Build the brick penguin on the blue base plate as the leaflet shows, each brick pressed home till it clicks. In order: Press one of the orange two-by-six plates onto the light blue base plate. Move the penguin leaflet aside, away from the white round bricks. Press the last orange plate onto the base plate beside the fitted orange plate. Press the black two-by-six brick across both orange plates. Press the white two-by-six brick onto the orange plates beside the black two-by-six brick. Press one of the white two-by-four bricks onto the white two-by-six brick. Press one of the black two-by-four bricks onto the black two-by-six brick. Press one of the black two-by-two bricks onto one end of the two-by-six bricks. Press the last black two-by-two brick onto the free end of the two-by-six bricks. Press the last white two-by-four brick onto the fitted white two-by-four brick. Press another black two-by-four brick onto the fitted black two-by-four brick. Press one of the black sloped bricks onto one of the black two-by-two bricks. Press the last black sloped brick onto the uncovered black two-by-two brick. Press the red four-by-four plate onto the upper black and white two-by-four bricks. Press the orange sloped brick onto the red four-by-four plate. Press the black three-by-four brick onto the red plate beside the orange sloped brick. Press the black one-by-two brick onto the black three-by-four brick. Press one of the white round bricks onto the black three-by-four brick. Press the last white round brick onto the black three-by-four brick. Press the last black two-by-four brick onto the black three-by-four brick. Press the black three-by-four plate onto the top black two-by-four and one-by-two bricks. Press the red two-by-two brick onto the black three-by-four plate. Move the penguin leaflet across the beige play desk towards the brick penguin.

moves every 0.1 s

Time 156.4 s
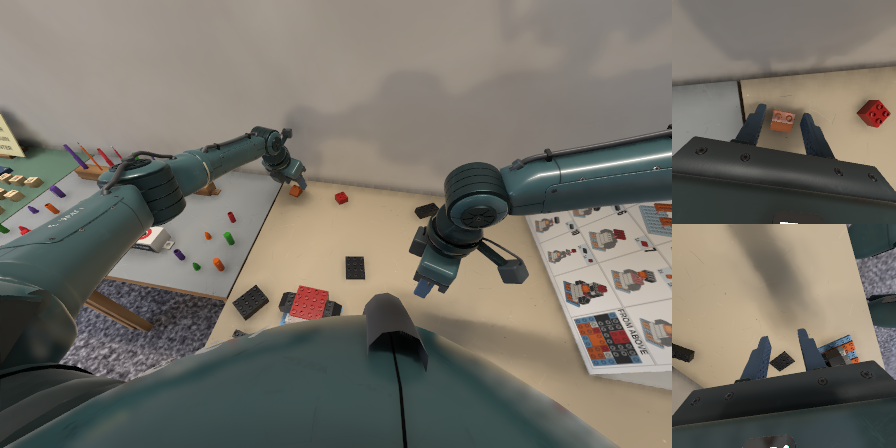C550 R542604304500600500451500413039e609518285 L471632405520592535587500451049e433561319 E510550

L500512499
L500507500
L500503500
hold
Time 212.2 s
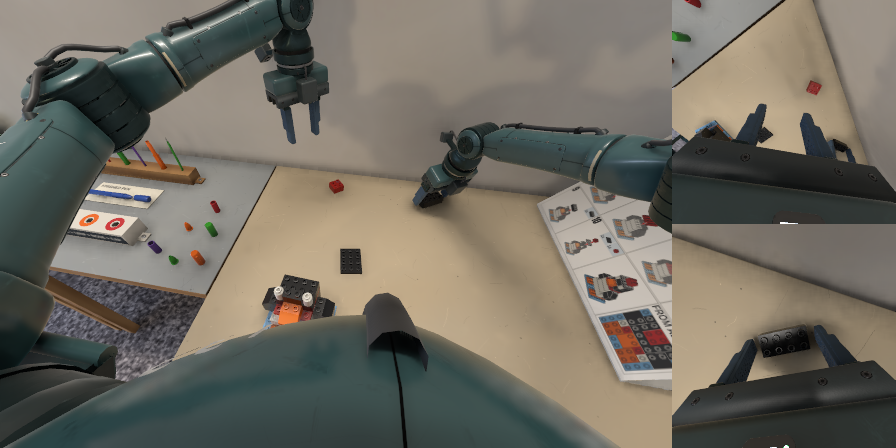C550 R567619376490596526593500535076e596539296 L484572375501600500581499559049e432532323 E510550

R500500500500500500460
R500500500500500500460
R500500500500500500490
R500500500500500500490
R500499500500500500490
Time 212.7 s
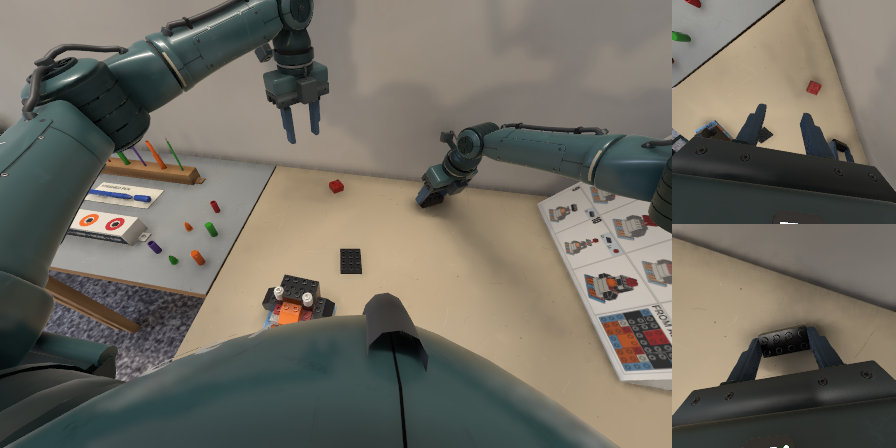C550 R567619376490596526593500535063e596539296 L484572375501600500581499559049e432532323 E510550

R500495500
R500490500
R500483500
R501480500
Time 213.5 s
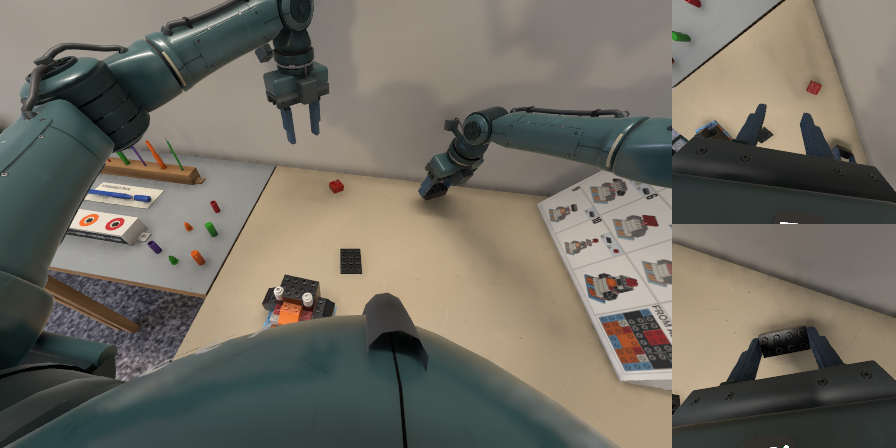C550 R566612376490596526593500536063e598534295 L484572375501600500581500559049e432532323 E510550

hold
hold
hold
R488491489500495499500
R474482477500488499500
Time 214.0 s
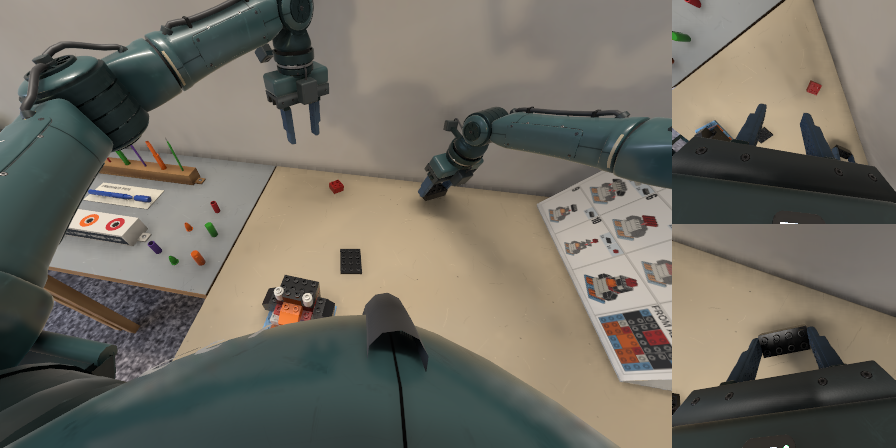C550 R565611374490596525593500538063e598533295 L484572375501600500581500559049e432531323 E510550

R462479467500478500500
R457482462500469500500e509485493
R454485460500462500500e505491496
R454486459499457500500e502496498
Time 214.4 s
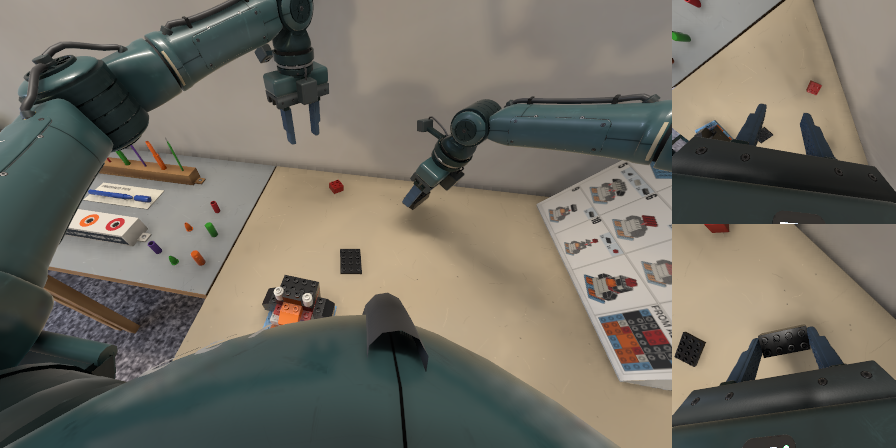C550 R550604361482596522575499567063e602527292 L484572375501600500581500559049e432531323 E510550

R456487460499456500500e498498501
R459487463499456501500e494500504
R461488464499455501500e491502506
R463489464500455501500e487500508
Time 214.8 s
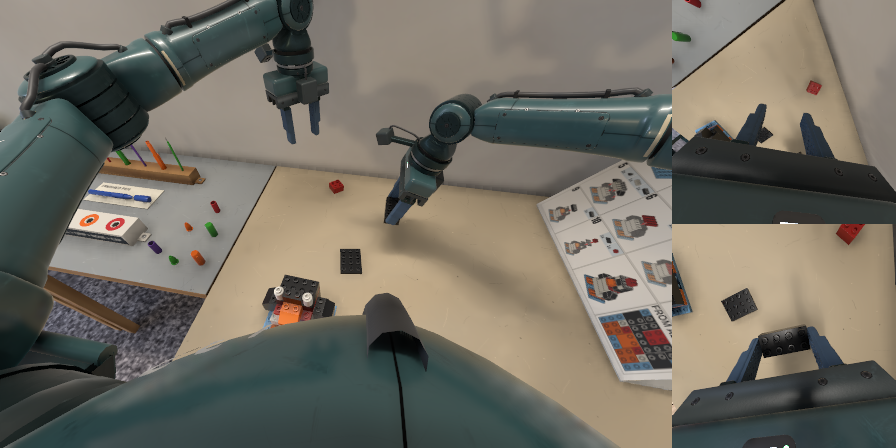C550 R530597343472596503511500599063e600526293 L484572375501600500581499559049e432531323 E510550

R463488464500456501500
R463487464500456500500
R463488463500456500500
R463488462500456500500e470497513
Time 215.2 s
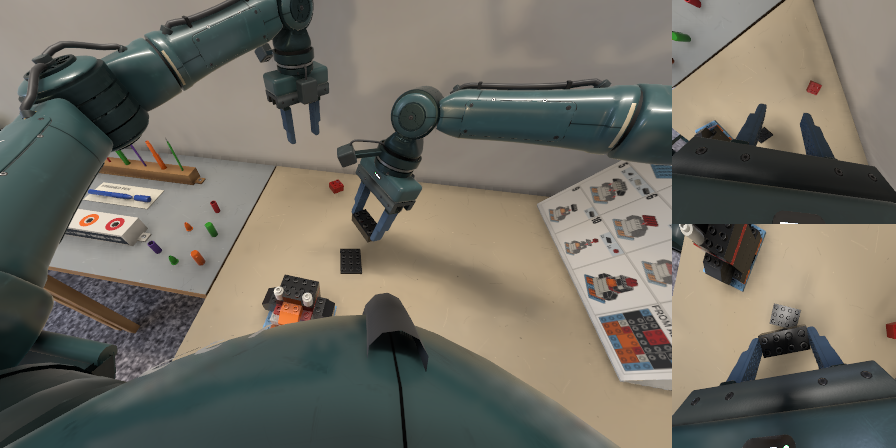C550 R515592327476596486448500586063e592526298 L484572375501600500581500559049e432531323 E510550

R461487460499457500500e465494513
R459486459500458500500e459496513
R457487459500462500500e456496511
R459490461500468500500e456495508
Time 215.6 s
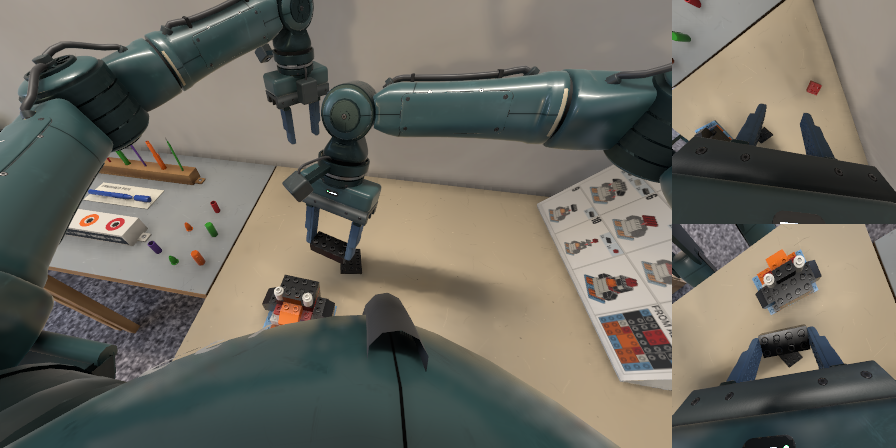C550 R497586310489596474409500540063e575524303 L484572375501600500581500559049e432531323 E510550

R466496468500480500500
R476503477499491500500
R487506489
R495505497500500501500
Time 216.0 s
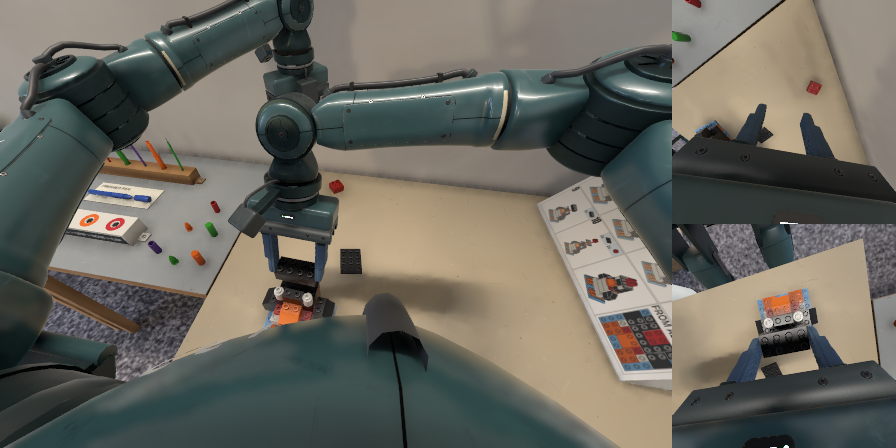C550 R487586300494596472402500522063e564525304 L484572375501600500581499559049e432531323 E510550

R500503500
R501501500
hold
hold
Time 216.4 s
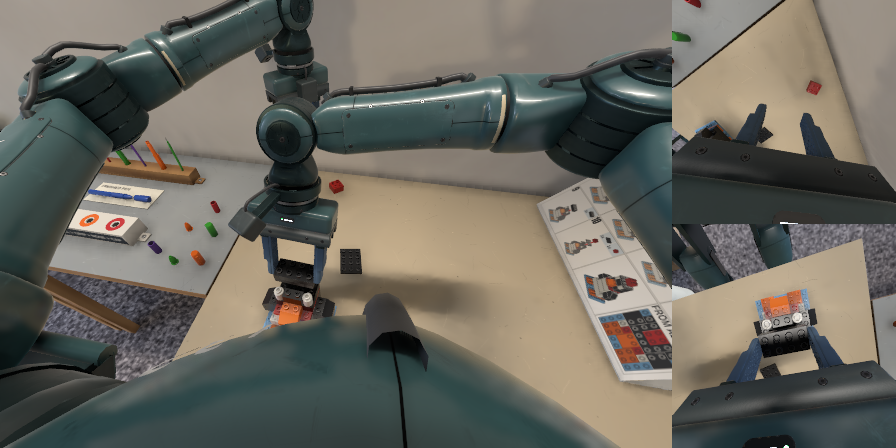C550 R486587300493596472403500522063e564525304 L484572375501600500581499559049e432531323 E510550

R500508500
R500516500499500500500
R500517499
R499512499
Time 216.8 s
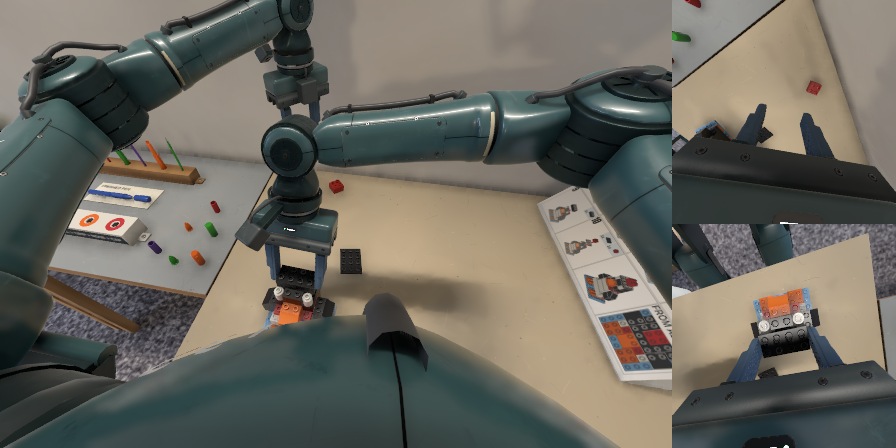C550 R486593299493596471403500522063e564528305 L484572375501600500581499559049e432531323 E510550

R499508499
R500505499
R500503500
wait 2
R500504500500500498500
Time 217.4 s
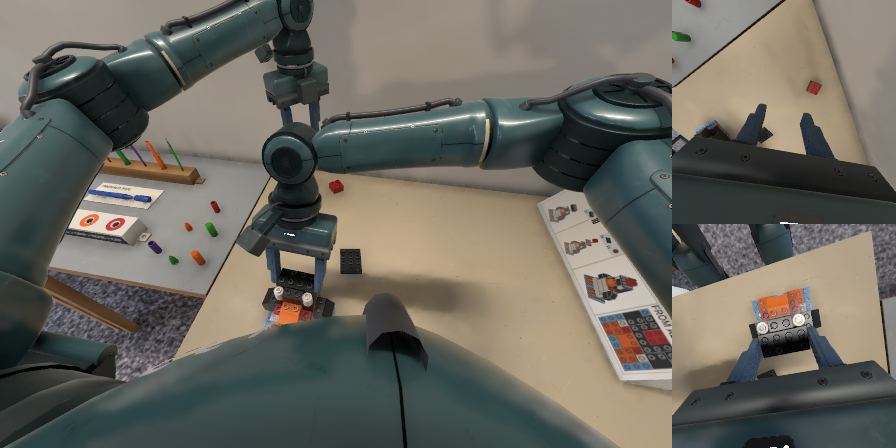C550 R486594299493596471402500522063e563530305 L484572375501600500581499559049e432531323 E510550

R500507499499500497500
R500508499499500497500
R499509499
R500509499501500503500e505502500
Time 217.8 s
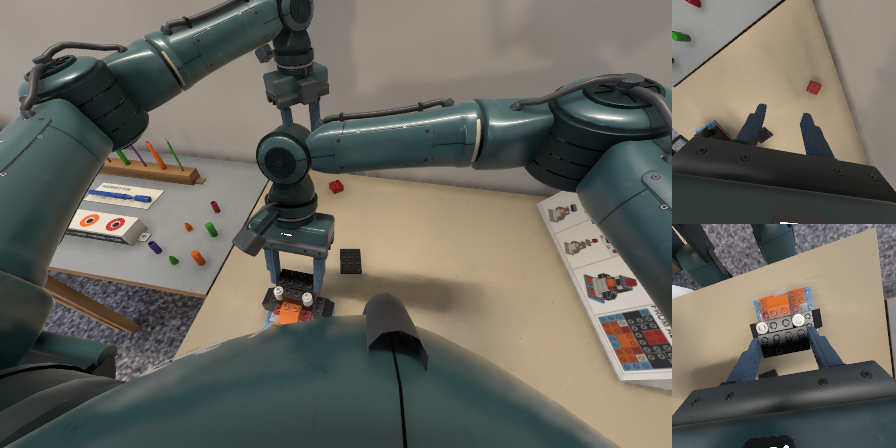C550 R486595299497595471403503522063e561530305 L484572375501600500581499559049e432531323 E510550

R500509499502500508500e513504500
hold
hold
R500508499500500500500
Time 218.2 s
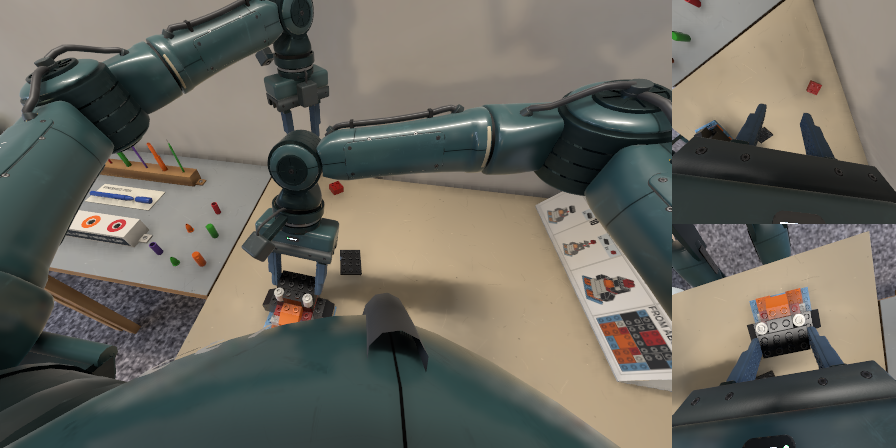C550 R486597299491596472403497522063e565531305 L484573375501600500581499559049e432532323 E510550

R500508499499500498500
R500508499499500497500
hold
R500504500
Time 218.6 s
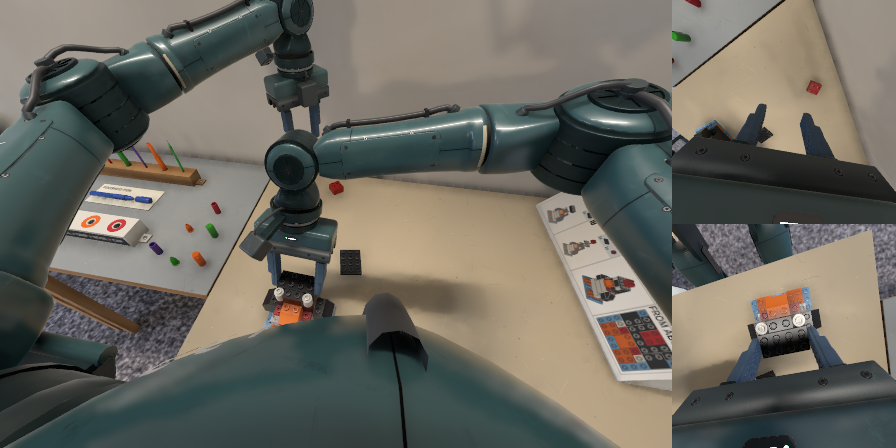C550 R486597299493596472402499522063e563531305 L484573375501600500581499559049e432532323 E510550

R500501500
hold
hold
hold
R500500500500500499510
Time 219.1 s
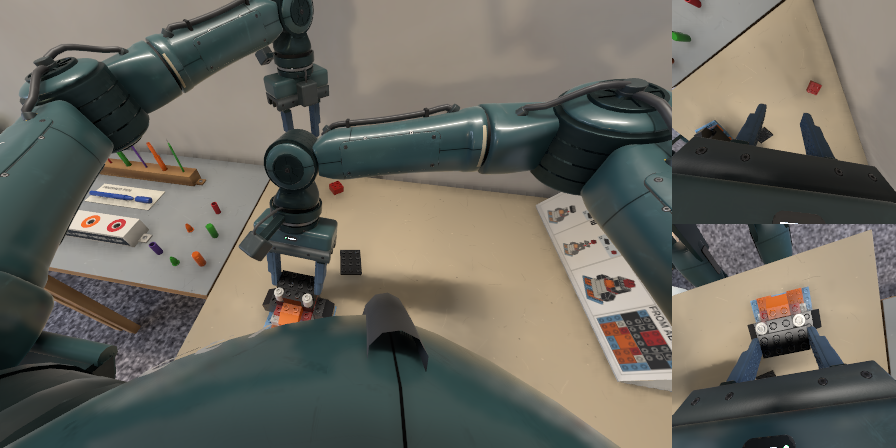C550 R486597299493596472402499522063e563531305 L484573375501600500581499559049e432532323 E510550

R500500500500500499508
hold
hold
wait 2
R500488500
